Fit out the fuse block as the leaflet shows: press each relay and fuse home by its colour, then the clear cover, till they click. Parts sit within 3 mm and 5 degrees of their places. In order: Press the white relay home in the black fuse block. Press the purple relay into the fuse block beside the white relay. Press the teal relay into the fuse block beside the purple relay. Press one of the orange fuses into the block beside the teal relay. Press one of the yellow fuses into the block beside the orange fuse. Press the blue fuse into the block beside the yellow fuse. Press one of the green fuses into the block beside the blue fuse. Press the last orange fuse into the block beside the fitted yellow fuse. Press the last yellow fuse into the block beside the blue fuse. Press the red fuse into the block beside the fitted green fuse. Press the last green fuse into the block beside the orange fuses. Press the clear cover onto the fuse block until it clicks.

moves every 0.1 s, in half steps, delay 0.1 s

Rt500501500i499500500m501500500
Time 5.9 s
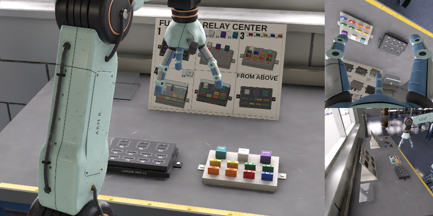C528 R508635544500600500406500534142t500418647i571541647m429541647e468568467

R504502502500508500500t500512500i490494500m510494500
R510506505500522500500
R520514507500532500500t500510499i491495499m509495499
R529524510500534500500t500507499i491495499m509495499
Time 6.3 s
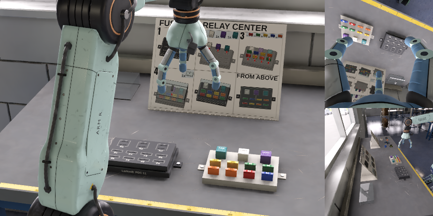C528 R509636545500600500410500544125t500429647i561535647m439535647e469568468

R541532517500534500500t500506500i490495500m510495500
R551538519500534500500t500505500i490494500m510494500
R555544521500534500500t500506500i489494500m511494500
R557548522500534500500t500507500i490494500m510494500
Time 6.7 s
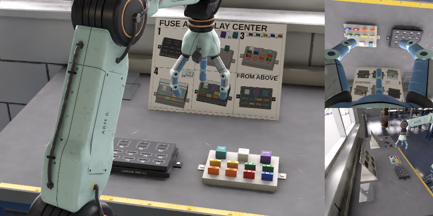C528 R519644548500600499425500566104t500437647i550529647m450529647e474572474

R555550521500534498500t500508500i490494500m510494500
R555552519500534498500t500508500i490494500m510494500
R551554519502534498500t500509500i490494500m510494500
R549558519502534500500t500509500i490494500m510494500
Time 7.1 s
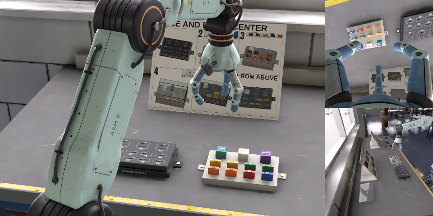C528 R531655553500600499444501583079t500446646i538522647m462522647e481579482

R545560517500534500500t500511500i490494500m510494500
R545562517500534498500t500512500i490494500m510494500
R539564514500534498500t500512500i496497500m504497500
R533566512502534500500t500512500i496498500m504498500
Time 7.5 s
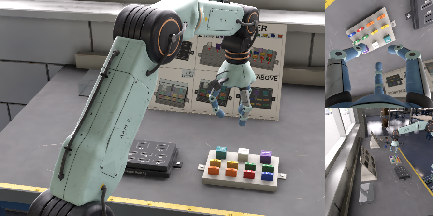C528 R541668557500600499467501595052t500460647i527515647m473515647e489587489

R527564510502534500500t500501500
R521562509500534498500t500508498i486492495m514492495
R514556507500532498500t500505500i499500500m501500500
R508550502500532500500t500512497i488493495m512493495
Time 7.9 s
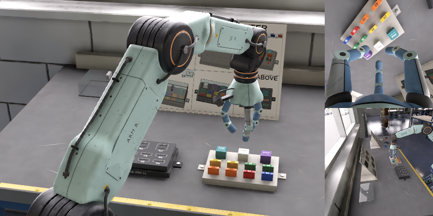C528 R546682559500600499493501600034t500469646i519511645m481511645e495594494

R504542500502534500500t500501501i506503502m494503502
R502534500502534500500t500499501
R500522500500526500500
R500514500500514500500
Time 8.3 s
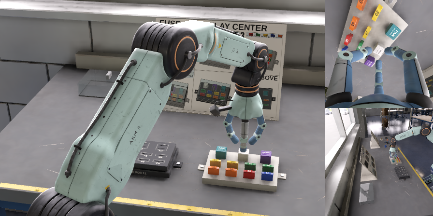C528 R547691559499600500518500598036t500473646i522512646m478512646e497598496

R500510500500506500500
hold
hold
R500500500
R502508502
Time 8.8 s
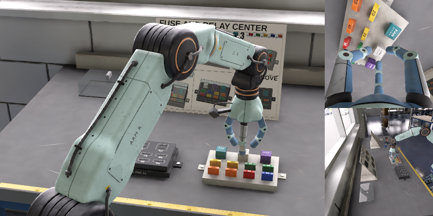C528 R547692559499600500522500598039t500472647i524514646m476514646e497599496

R502516504
R502522504
R500522502
R500516500
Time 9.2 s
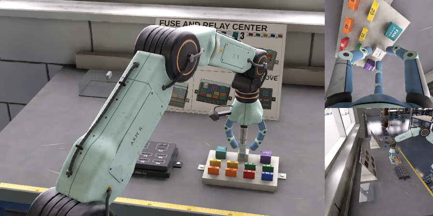C528 R547695560499600500522500598039t500472647i524514646m476514646e498601497

R500510498
hold
R500502500
hold
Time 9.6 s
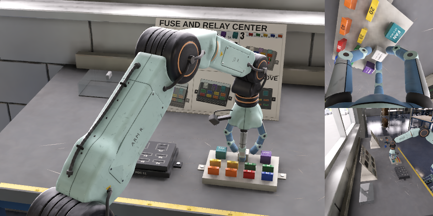C528 R547698560499600500522500598039t500472647i524514646m476514646e498601498

hold
Rt500505500i496498500m504498500
hold
Rt500505500i496498500m504498500
Rt500505500i496498500m504498500
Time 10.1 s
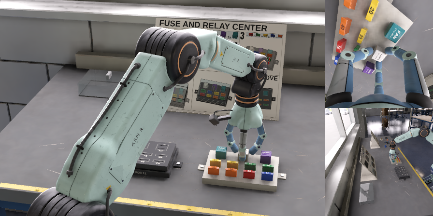C528 R547698560499600500522500598032t500477647i521512647m479512647e498601498

Rt500505500i500501500m500501500
Rt500504498i494497497m506497497
Rt500513493i482489490m518489490
Rt500520489i471483482m529483482
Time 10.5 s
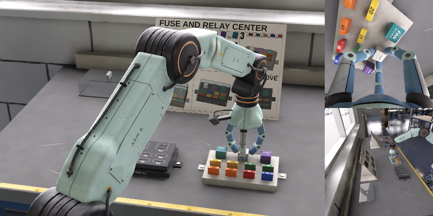C528 R547698560499600500522500598029t500480646i520512646m480512646e498601498

R500498500t500523487i469483479m531483479
R500486500t500522488i470484480m530484480
R498468500
R492444501
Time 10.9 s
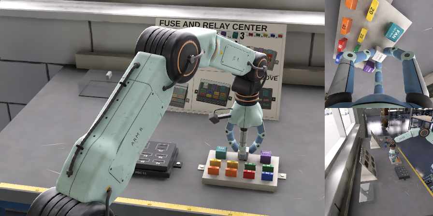C528 R547696560499600500522500598025t500481645i519510645m481510645e498601497

R480428505
R447434511
R417456519
R398476524
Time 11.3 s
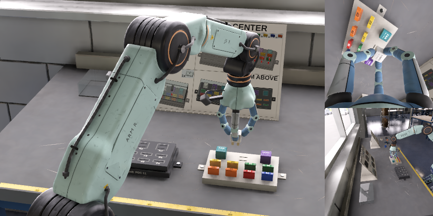C528 R539683562500600500522500598024t500481645i519510645m481510645e493594495

R394492521500500500500
R397498520
R394498521
R392500523i470486480m530485480
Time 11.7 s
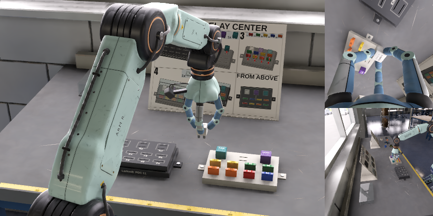C528 R517681566500600500522500598024t500481645i519510645m481510645e482588493

R392500523
R392500521
R392500521
R396500522
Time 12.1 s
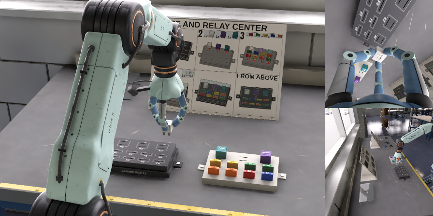C528 R493681571501600500522500598024t500482645i518510645m481510645e473585494

R396502522
R403508520m531486480
R415516517
R443528512500500502500
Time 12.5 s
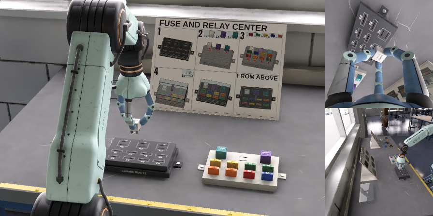C528 R471682575501600500522500598024t500482645i519510645m481510645e465585496

R468536506
R486534503
R496522500
R500512498
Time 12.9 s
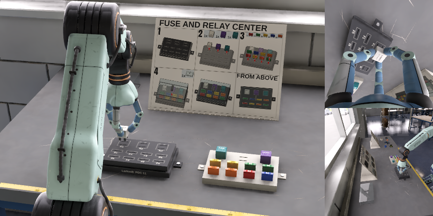C528 R465689577500600500522500598024t500482645i519510645m481511645e462587499

hold
hold
hold
R500506502
R500514502
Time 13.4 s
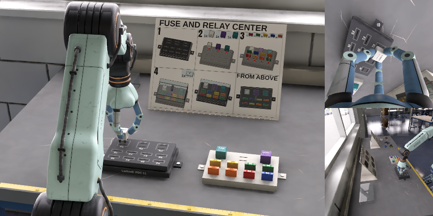C528 R465690577500600500522500598024t500482645i519510645m481511645e462588499

R502518500t500520489i469486480m531486480
R502520500
R500522500
R500526500
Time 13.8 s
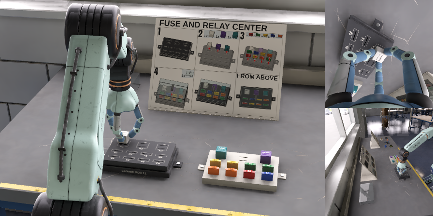C528 R465693577500600500522500598024t500482645i519511645m481511645e462589501

R500528500
R500528500t500520489i471483481m529483481
R500524500
R500522500
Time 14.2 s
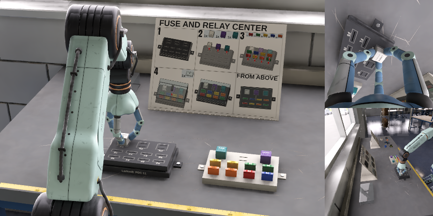C528 R465695577500600501522499598024t500482645i519510645m481510645e462590501

hold
hold
R500510500t500511495i484492492m516492492
R500502500t500499500i499500500m501500500
R500500500t500498500i502501500m498501500
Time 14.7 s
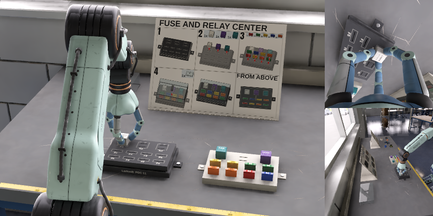C528 R465695577500600500522500598025t500482645i519510645m481510645e462590501

R500500500t500496500i503502500m497502500
R500498500
R500496500
R500484500t500498500
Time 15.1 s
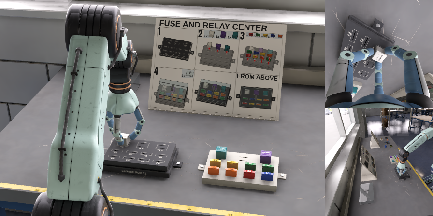C528 R465694577500600500522500598032t500478645i522511645m478511645e462589501

R504470500t500497501i501501501m499501501
R528462496t500496501i501502501m499502501
R559460488t500497501i501502501m499502501
R585472481t500498501
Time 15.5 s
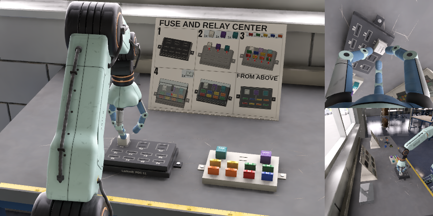C528 R469688576500600500522500598036t500474646i523513646m477513646e463587499

R600486478i501501500m499501500
R604498478
R608500479t500499500
R606500479500500498500
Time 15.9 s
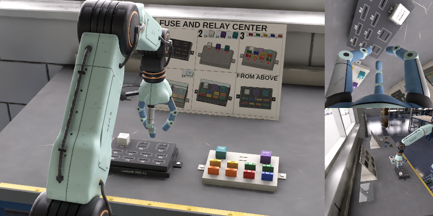C528 R491685571499600500522500598039t500473646i524514646m476514646e471586495

R606500477
R604502478
R606502479
R608500479
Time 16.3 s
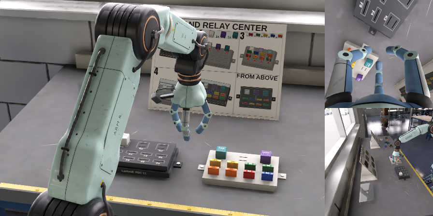C528 R514685567499600500522500598040t500472646i524514646m476514646e479587495

R604500478
R606500477
R604502478
R604504478
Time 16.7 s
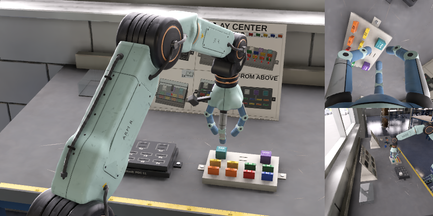C528 R537685562499600500522500598040t500472646i524514646m476514646e490592495

R602508478
R589520482
R575534485
R545544491
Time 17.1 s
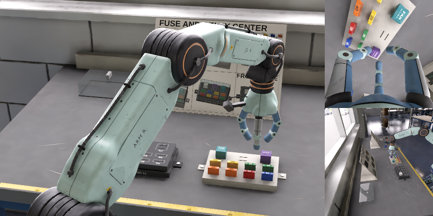C528 R558688558499600500522500598040t500472646i524514646m476514646e501601495

R518548495
R504538500
R500524500
R498512500
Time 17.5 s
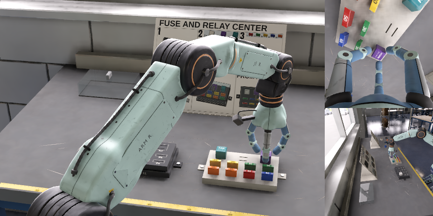C528 R562697557500600500522500598040t500472646i524514646m476514646e506607497

hold
R500500500
hold
Rt500504500i496498500m504498500
hold
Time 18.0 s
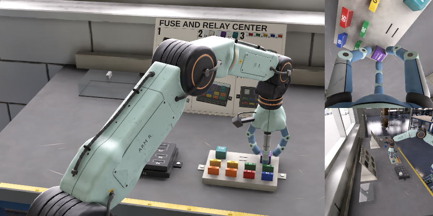C528 R562698557500600500522500598039t500472646i524514646m476514646e506608497

Rt500504500
Rt500504500i496498500m504498500
Rt500504500i501500500m499500500
Rt500504500i501500500m499500500
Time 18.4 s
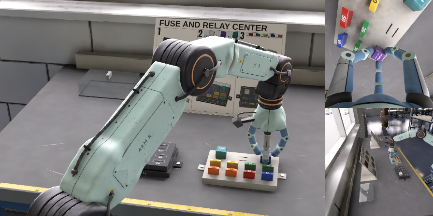C528 R562698557500600500522500598031t500477646i521512647m479512647e506608497

Rt500504498i493496497m507496497
Rt500513493i480489490m520489490
Rt500521488i471483482m529483482
Rt500522487i470483480m530483480
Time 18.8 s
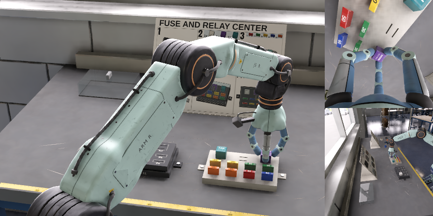C528 R562698557500600500522500598026t500481645i519510646m481511646e506608497

R500498500t500521489
R500486500i471485481
R498468500
R492442501
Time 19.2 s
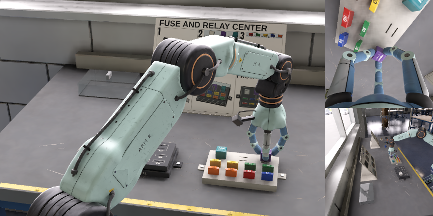C528 R562696557500600500522500598024t500482645i519510646m481510645e506607497

R478426505
R445436513
R415454519
R398478522
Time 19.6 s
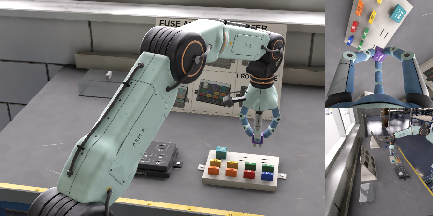C528 R554682558500600500522500598024t500482645i519510646m481510645e500600495

R392492521
R394498521
R394498523
R394500523
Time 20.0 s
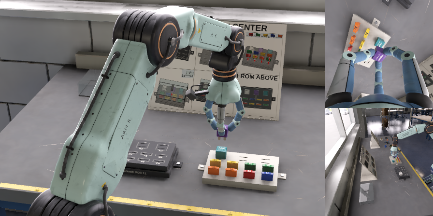C528 R530681563501600500522500598024t500482645i519510646m481510645e488590493

R392500523
R394500521
R392500521
R392500521
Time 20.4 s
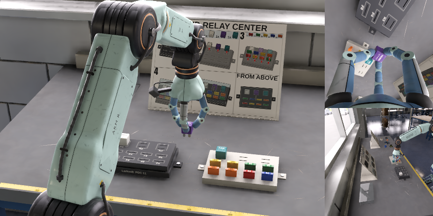C528 R507681568501600500522500598024t500482645i519510646m481510645e478586493

R396502522
R403510520
R417518517
R445532513
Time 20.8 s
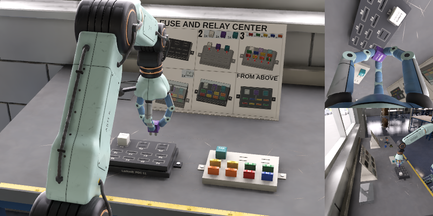C528 R485682572501600500522500598024t500482645i519510646m481510645e470584494

R472542506
R490536501
R498522500
R500512500t500520490i470484480m530485480
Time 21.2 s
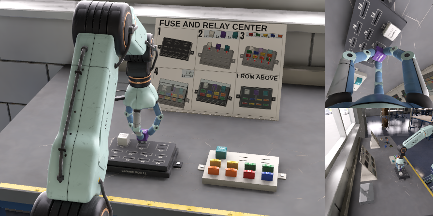C528 R479690574500600500522500598024t500482645i519510646m481510645e467587497

hold
hold
hold
R500502500
R500508500
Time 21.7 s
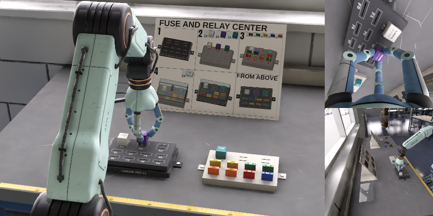C528 R479691574500600500522500598024t500482645i519510646m481510645e467587498

R500514500
R500518500
R500522500
R500526500
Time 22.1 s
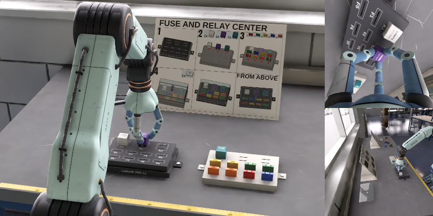C528 R479693574500600500522500598024t500482645i519510645m481510645e467588499

R500528500
R500528500t500520489i471484481m529484481
R500524500
hold
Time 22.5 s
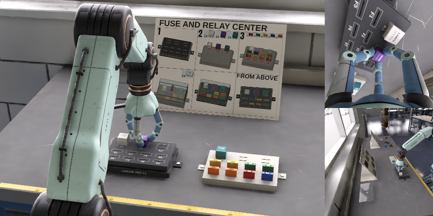C528 R479695574500600501522499598024t500482645i519509645m481509645e468589499

hold
R500510502t500516492i477488487m523488487
R500500502t500505498i492496497m508496497
R500500502t500499500i501500500m499500500
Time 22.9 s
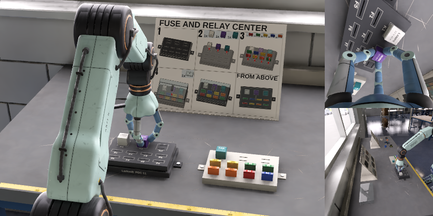C528 R479695574500600500522500598024t500481645i519509645m481509645e468589499

R500500500t500497500i502502500m498502500
R500498500t500497500i502502500m498502500
R500494500
R500482502i501501500
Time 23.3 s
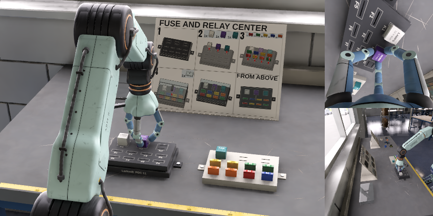C528 R479694574500600500522500598031t500478645i522510646m478511645e468589499

R506470500
R532464494t500499500
R563462488t500497501i501502501m499502501
R589472482t500496501m498502501
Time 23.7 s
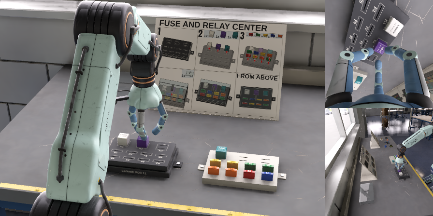C528 R484688573500600500522500598032t500477645i522511646m478511646e468587497

R604488478i502502501m498502501
R610498479
R610502479t500499500i501501500m499501500
R610502479t500499501
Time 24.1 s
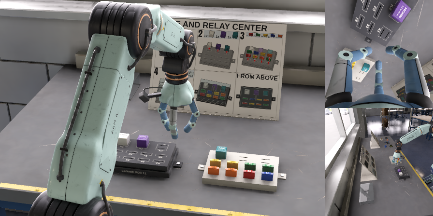C528 R506685569499600500522500598038t500473646i524513647m476513646e476587495

R610506477i500501500
R597520480
R579532485
R551544489
